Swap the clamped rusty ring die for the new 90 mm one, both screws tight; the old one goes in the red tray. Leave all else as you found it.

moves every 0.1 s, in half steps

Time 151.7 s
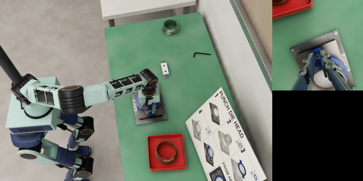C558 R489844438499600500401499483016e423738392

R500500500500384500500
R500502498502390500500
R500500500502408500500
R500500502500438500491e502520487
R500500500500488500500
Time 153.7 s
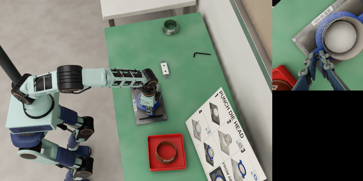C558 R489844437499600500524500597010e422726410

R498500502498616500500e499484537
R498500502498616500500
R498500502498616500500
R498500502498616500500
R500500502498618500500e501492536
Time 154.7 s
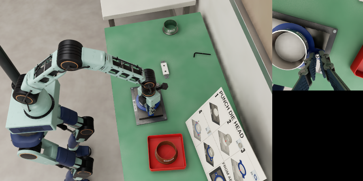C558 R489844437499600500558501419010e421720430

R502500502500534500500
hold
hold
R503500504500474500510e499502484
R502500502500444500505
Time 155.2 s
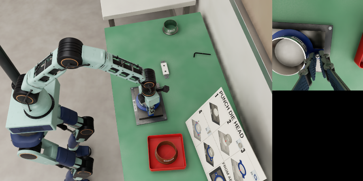C558 R489844437499600500550500414012e421720431

R500500502502414500500
R498500500502394500500
R500500498502386500500
R500500500502382500500e502508457
R502500500502382500500
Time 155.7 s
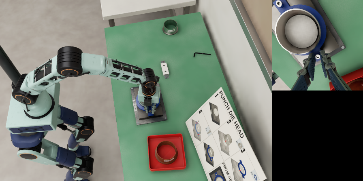C558 R489844438499600500600501495016e422721422

R500502498500384500500
R500502500500382500500e500514459
R500500500502384500500
R500500498502386500500
R500500500502384500500
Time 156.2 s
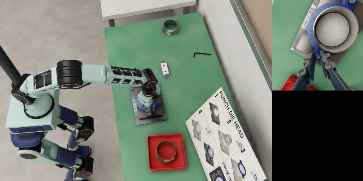C558 R489844437499600500549500587016e422725411

R500500502502382502500e502524459
R500500500500386500500
R500500498500386500500e501524463
R498500500502382500500
R500502498502382500500
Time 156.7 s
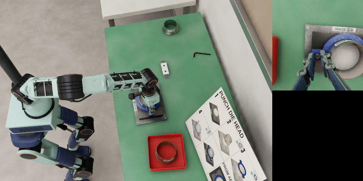C558 R489844438499600500443499582016e422731401

R500502500500382500500e504528467
R500500502500384500500
R500500500502384500500
R500500498502384500500e500532469
R500502500500384500500
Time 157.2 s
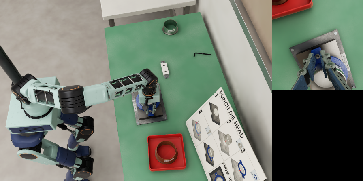C558 R489844438499600500401499484016e423739392

R500502500500384500500
R500500500502388500500e501530475
R500500498502406500500
R500500500500438500491
R498500502500488500500
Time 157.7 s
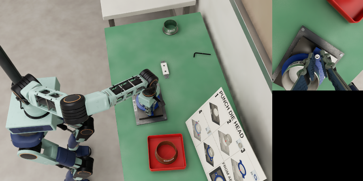C558 R489844438499600500452499412016e423745387

R500500500500540500500e501494504
R500500500498582500500
R500500500498606500500
R500500502498614500500e498474521
R500500500500616500500
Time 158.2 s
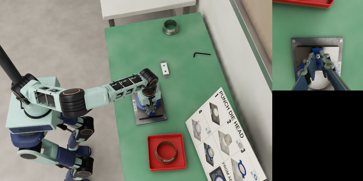C558 R489845438499600500405499469013e423740391

R500500498500616500500
R500500498498618500500e498470531
R500500500498616500500
R500500500498616500500e500474533
R498500500498618502500
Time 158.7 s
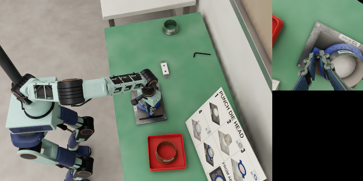C558 R489845438500600500430499572012e422732399

R498500500498618502500
R498500500498616500500e498478535
R498500500498618500500
R498500500498616502500
R498500500498616502500
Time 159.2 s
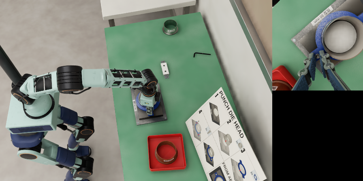C558 R489845437499600500536500593012e422726409

R498500502498614500500e501484536
R498500502498618500500
R498500502498616500500
R498500502498616500500
R500500502498616502500e501492536
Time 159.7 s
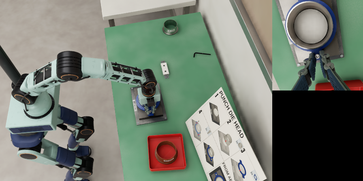C558 R489845437500600500600500509012e421722420

R500500502498616502500
R500500502498618500500
R501500504498612500500
R501500504498590500500e499496527
R500500502498560500510
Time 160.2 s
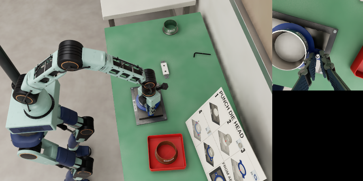C558 R489845437499600500559501419012e422720430

R500500502500512498504
R500500500500460498500
R498500500500418500500
R500500500502394502500
R500500498502386502500e502510457
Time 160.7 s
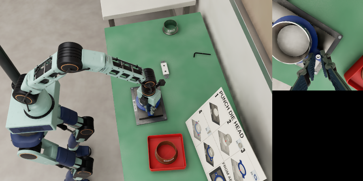C558 R489845438499600500588501452016e422721426

R502500498502384500500
R500500500502382500500
R500500500502382500500e500512457
R500500500502382500500
R500500498502382500500
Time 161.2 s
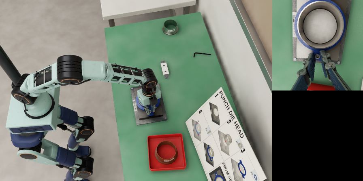C558 R489845438499600500581501558016e422724415

R500502500500384500500e501516461
R500500500500384500500
R500500500502382500500
R500500500502384500500e500524459
R500502500502382500500
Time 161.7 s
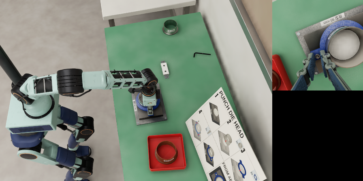C558 R489845438499600500483500599016e422729404

R500502500502384500500
R500500500500384500500e502526467
R500500500500384500500
R500500500502384500500
R500500500502384500500e502530467
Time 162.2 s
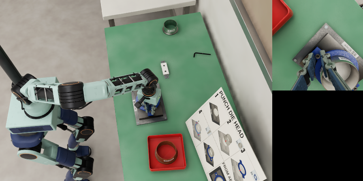C558 R489845438499600500404499528016e423736396

R500502498500384500500
R500502500500384500500
R498500502502382500500e501532473
R500500500502386500500
R500502498500408500500
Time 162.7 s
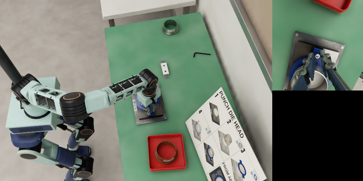C558 R489845438499600500431499427016e423744388

R500500500500432500500
R500500500500464500500
hold
hold
hold
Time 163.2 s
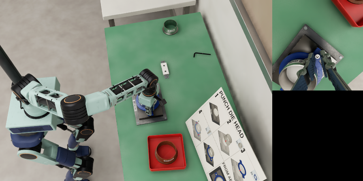C558 R489845438499600500458499409016e423746387

R500500500500526500490e500500498
R500500500500554500500
R500500500500582500500
R500500500498606500500e498474521
R500500500498614500500
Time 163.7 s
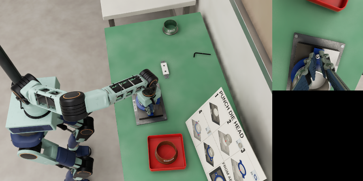C558 R489845438499600500420500439011e423742390

R500500500498618500500
R500500500498616500500e499472527
R500500500498616502500
R500500500498618502500
R500500500498616500500e498472531
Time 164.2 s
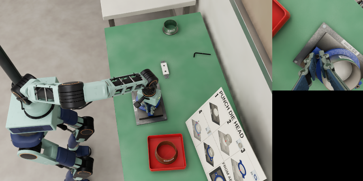C558 R489845438499600500416499554010e423734398

R500500500498618500500
R500500500498616500500
R498500500498618500500e499476537
R498500500498616500500
R498500500498616500500
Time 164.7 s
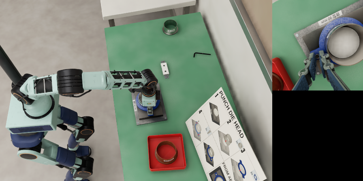C558 R489845438500600500513500599010e422727407

R500500500498616502500e501482536
R500500502498616502500
R500500502498616500500
R498500502498616500500e499486537
R500500502498616500500
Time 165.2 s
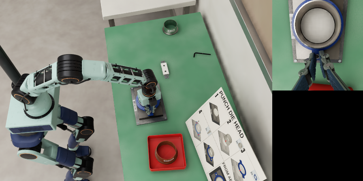C558 R489845437499600500595501531010e422723417

R500500502498616500500
R500500502498614500500e499492537
R500500502498616500500
R500500502498612500500
R500500502498592500500
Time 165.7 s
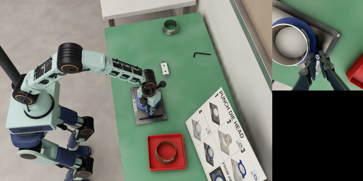C558 R489845437499600500570501429010e422720428

R500500502498562500510
R500500502500510500505e502500500
R500500500500460500500e500502480
R498500498500420500500
R500500500500394500500
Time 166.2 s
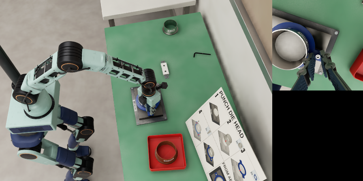C558 R489845438499600500575501434016e422720427

R500500500500384500500
R500500498502384500500e502510457
R500500498502384500500
R502502498502382500500
R500500502500382500500e502516459
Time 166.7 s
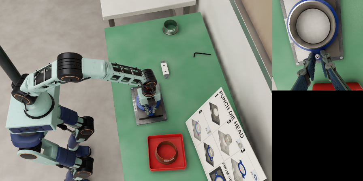C558 R489845438499600500592501538016e422723417

R500500500500384500500
R500500498502384500500
R500500500502382502500
R500502500500382500500e503524461
R500502500500382500500
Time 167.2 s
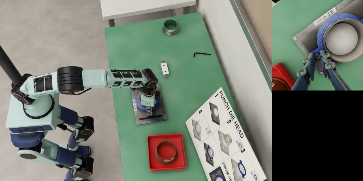C558 R489845438499600500505500600016e422728406

R498500498502384500500
R500500500502384500500e501524463
R500500500500384500500
R500500500500384500500e504530467
R500500500502386500500
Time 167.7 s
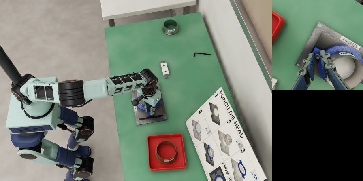C558 R489845438499600500413500550016e423735397

R500502500502382500500
R500502500500382500500e503532473
R500500500500382500500
R500500500502384500500
R498500500502386500500e502530477
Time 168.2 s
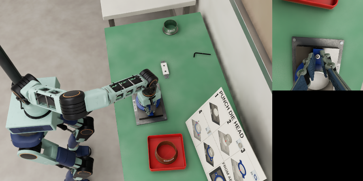C558 R489845438499600500418499443016e423743389

R500502500500408500500
R500502500500438500484
R500500500500490500500
R500500500500540500500e501492506
R500500500498582500500
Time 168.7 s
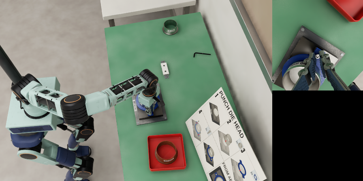C558 R489845438499600500441500419011e423746387

R500500500498606500500e499476518
R500500500498616500500
R500500500498618500500
R500500500498618500500e499470527
R500500500498616500500
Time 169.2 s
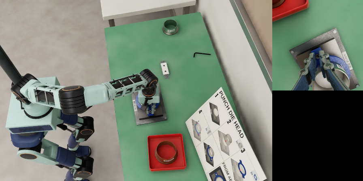C558 R489845438499600500401499514010e423738394

R500500500498616500500
R500500500498616502500e498474531
R500500500498616502500
R498500500498618500500e498476533
R498500500498616500500
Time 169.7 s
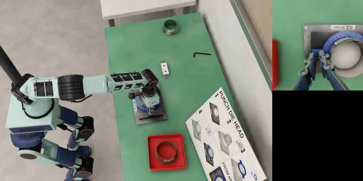C558 R489845438499600500459499591010e422730402

R498500500498614500500
R498500500498618500500
R498500500498614500500e500482535
R500500502498592502500
R500500502500566502500
